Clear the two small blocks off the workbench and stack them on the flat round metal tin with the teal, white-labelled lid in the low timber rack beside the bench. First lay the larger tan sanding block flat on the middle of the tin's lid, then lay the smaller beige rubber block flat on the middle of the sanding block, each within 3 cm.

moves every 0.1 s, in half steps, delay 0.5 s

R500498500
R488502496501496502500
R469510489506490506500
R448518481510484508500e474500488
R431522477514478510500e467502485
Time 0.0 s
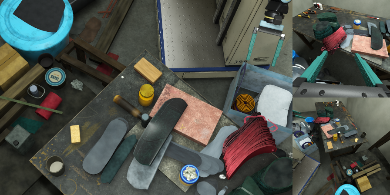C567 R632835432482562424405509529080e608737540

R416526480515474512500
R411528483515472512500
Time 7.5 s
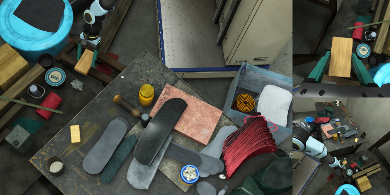C567 R464922470481590462411500545060e529791503

R463554505498510501500
R474536500500504500500
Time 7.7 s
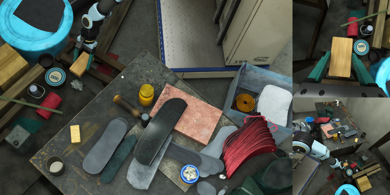C567 R459930471476590465418501557060e526799502

R488514500
hold
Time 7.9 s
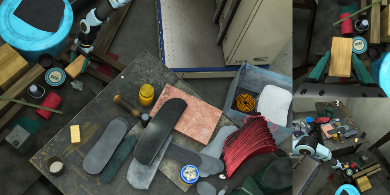C567 R453939472472591469426500567060e524807501

R500496500499500503500
hold
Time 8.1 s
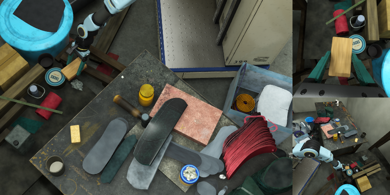C567 R449946473469590471432500573060e521816501

hold
hold
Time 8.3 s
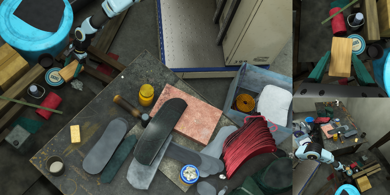C567 R446951473469591471433500574060e520822501

R476510503
R450524508
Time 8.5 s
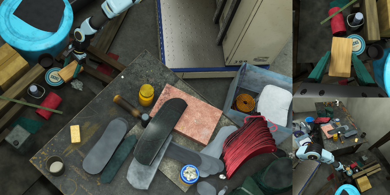C567 R445951473469591471433500574060e520822501

R435536510
R432538508500500500500
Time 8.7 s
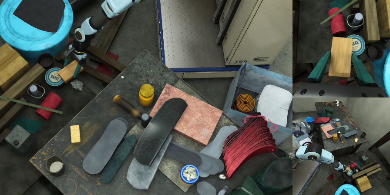C567 R445951473468590471433500574060e520822501

R443538508
R454538506
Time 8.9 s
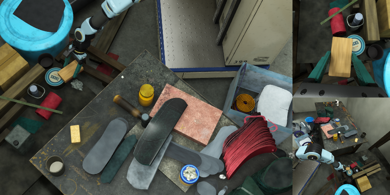C567 R445951473468590471433500574060e520822501

R467536504
R481534503
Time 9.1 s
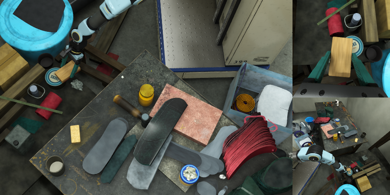C567 R440954474468590471433500574060e518828502

R489524502
R497516499
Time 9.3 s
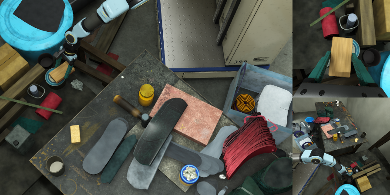C567 R432959475469591471433500574060e517838504

R500506500
R500504500500500500519
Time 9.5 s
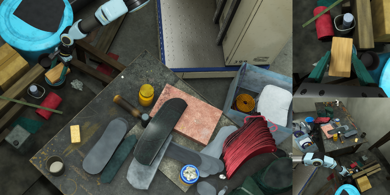C567 R427963476469591471433500574060e515848507

hold
hold
